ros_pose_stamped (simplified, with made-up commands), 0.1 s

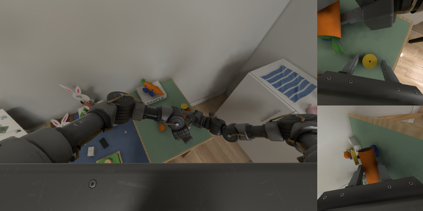R 498 -174 42, 59 68 -43, -28 -34 -90, 40. L 365 -159 18, 19 -28 -94, -82 -57 0, 64. Base. Head 0 58. Camera 119 0 769, 52 0 -85, 0 -100 0
right_pose: {position: {x: 0.4979, y: -0.1735, z: 0.0418}, orientation: {x: -0.795, y: 0.290, z: -0.186, w: 0.498}}
right_gripper: {position: 0.0399}
left_pose: {position: {x: 0.3646, y: -0.1591, z: 0.0184}, orientation: {x: 0.874, y: -0.455, z: 0.151, w: 0.080}}
left_gripper: {position: 0.0643}
base: {forward: 0.0000, left: 0.0000, turn_left: 0.000}
head: {pan: -0.003, tilt: 1.019}

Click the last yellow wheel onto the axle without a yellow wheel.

right_pose: {position: {x: 0.4979, y: -0.1736, z: 0.0417}, orientation: {x: -0.795, y: 0.290, z: -0.186, w: 0.498}}
right_gripper: {position: 0.0386}
left_pose: {position: {x: 0.3656, y: -0.1594, z: 0.0184}, orientation: {x: 0.874, y: -0.455, z: 0.152, w: 0.080}}
left_gripper: {position: 0.0323}
